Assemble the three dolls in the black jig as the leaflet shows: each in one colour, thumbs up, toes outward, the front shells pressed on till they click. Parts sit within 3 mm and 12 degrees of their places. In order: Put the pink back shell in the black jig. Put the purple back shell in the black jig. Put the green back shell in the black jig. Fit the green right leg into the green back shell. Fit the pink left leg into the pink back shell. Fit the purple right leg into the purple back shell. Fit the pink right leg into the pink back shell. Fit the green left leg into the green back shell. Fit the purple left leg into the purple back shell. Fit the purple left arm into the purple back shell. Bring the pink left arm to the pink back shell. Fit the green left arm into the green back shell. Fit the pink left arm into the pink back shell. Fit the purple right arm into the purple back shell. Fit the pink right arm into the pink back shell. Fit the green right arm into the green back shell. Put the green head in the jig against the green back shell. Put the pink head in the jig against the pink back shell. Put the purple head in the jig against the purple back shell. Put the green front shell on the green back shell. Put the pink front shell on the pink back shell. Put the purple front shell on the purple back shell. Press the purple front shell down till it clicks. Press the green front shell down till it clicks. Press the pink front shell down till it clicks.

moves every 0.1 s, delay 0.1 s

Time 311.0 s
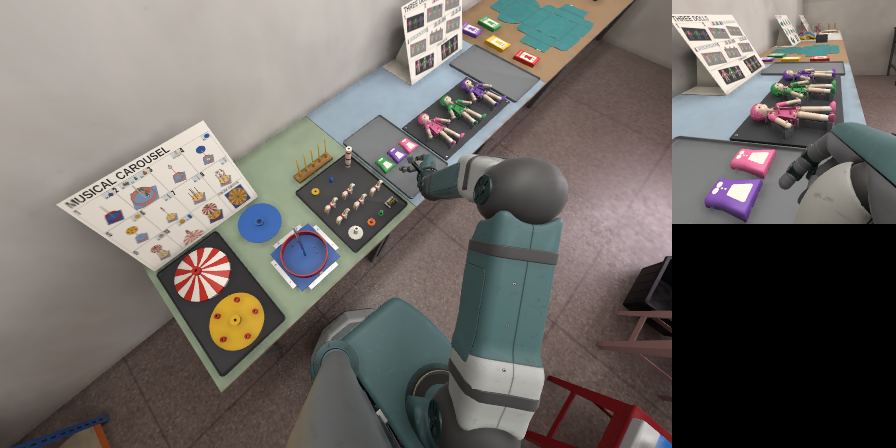C565 R564679395455572553578501563035t515512624i515581625m507544574e560572297 E553566

R473514524500495500500
R471517524500495500500
R474517521500496501500
R483518513
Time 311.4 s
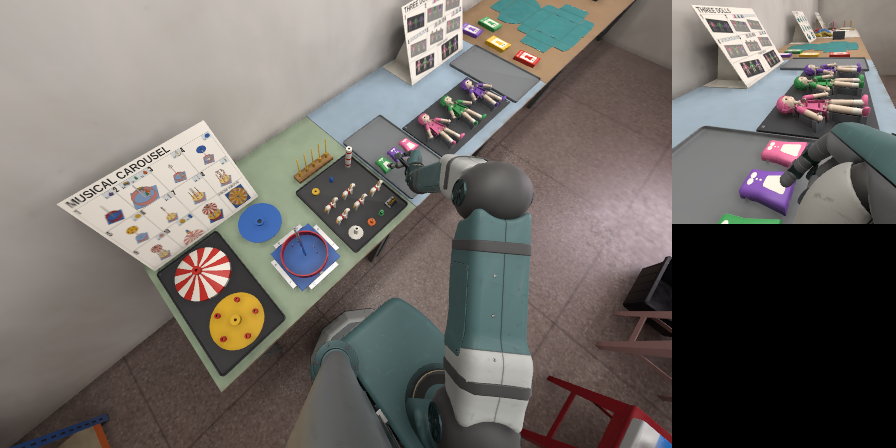C565 R553685403452572550573502568037t515511624i515582625m507544574e555581301 E553566

R493520506500499500500
R498520502
R500518500
R500512500
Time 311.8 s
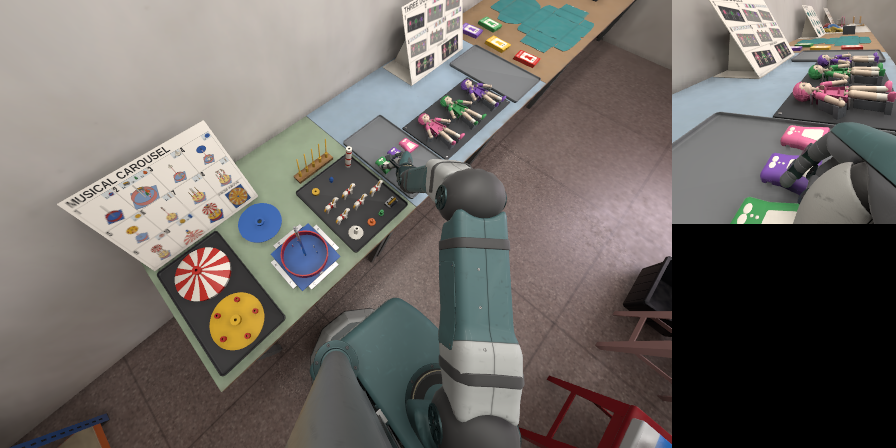C565 R550693406451572549572502569037t515511624i515582625m507544574e554588304 E553566

R501508499
hold
hold
R500501500
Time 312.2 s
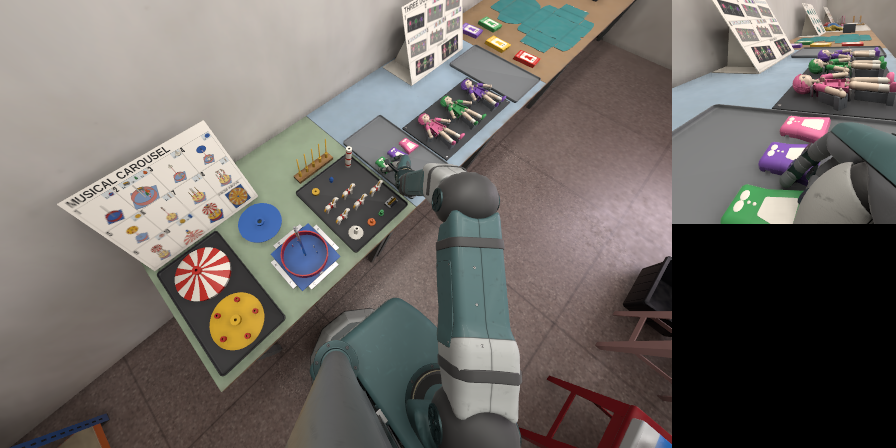C565 R550696406451572549572502569037t515511624i516582625m507544574e554590305 E553566

hold
Rt500505500i499495500
hold
Rt500505500
Rt500504500i500495500
Rt500504500i500495500
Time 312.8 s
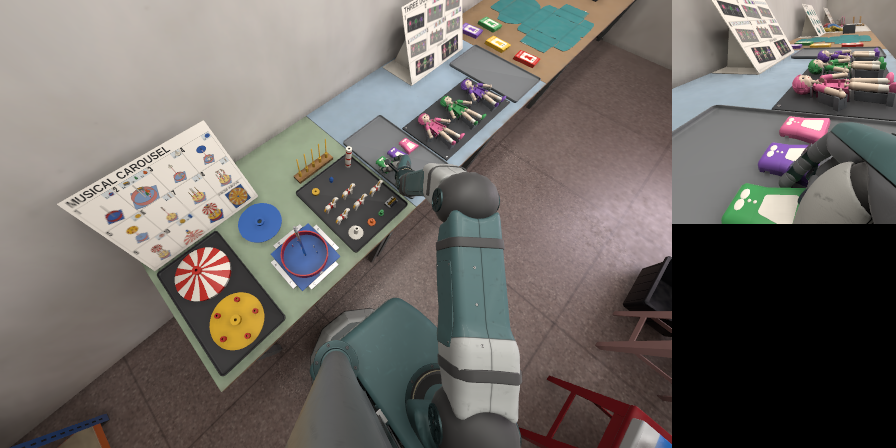C565 R550696406451572550572502569030t515516625i515579625m507544574e554590305 E553566

Rt500499500i500499500
Rt500504499i500495499m500500499
Rt501509499i501490499m500500497
Rt501513498i501487498
Rm500500497
R499500500t501514498i501487498m500500497
R499497500m500500497
R500492500m500500497
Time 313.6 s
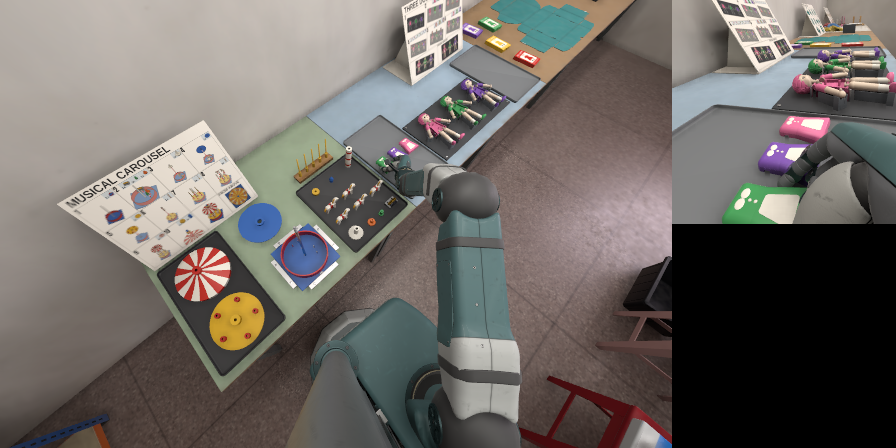C565 R550696406451572549572502569027t516518624i516577625m507544569e554590304 E553566

R500481500m500500497
R498470502
R491463510500499500500m500500497
R484463519500497500500
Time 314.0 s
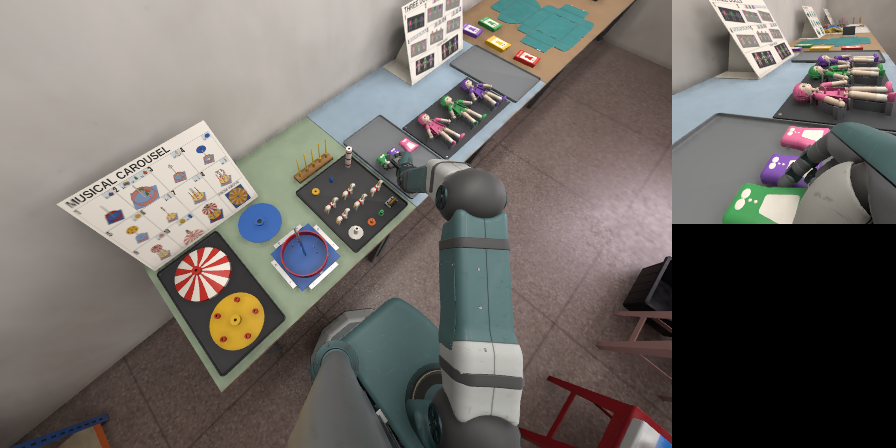C565 R550687407451572549572502569027t516518624i516577625m507544566e553583302 E553566

R476465528500496500500
R472468531500496500500m500501498
R475475526500496500500
R482483519
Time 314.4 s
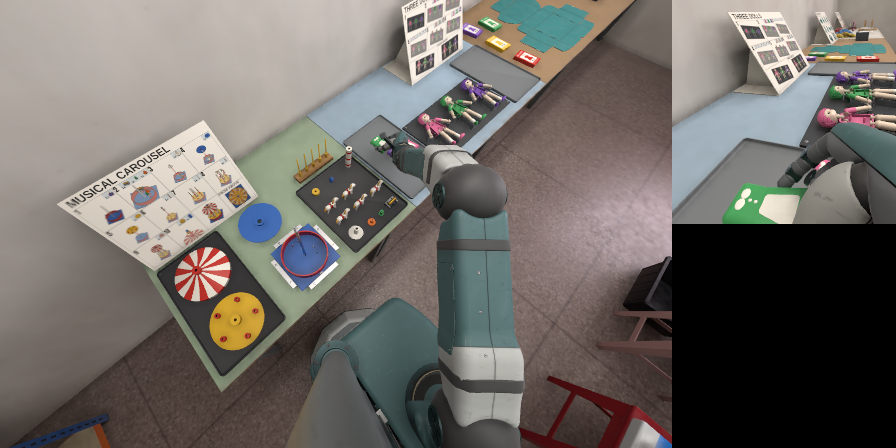C565 R540673418448572546568502573027t516518624i516577625m507545563e549582302 E553566

R491492510
R496497503
R499499500501500500500
hold
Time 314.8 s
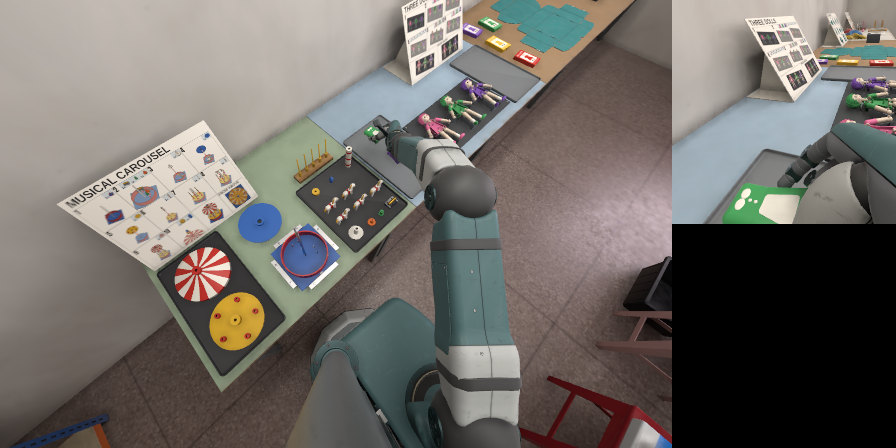C565 R536670421447572546567502574027t516518624i516577625m507545563e548583302 E553566

hold
R499500500 B500500499
B505500499
B513500498
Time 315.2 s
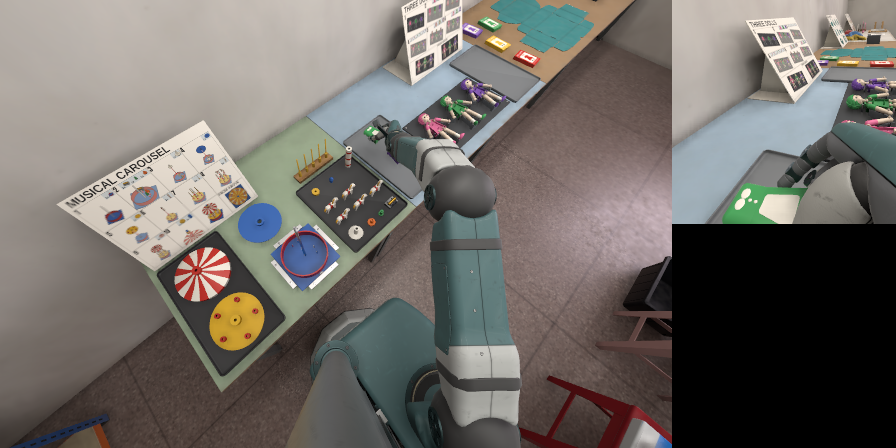C565 R536670421447571546567502574027t516518624i516577625m507545563e548583303 E553566

B524500498
R502501500 B535500497
B545500496
B553500495
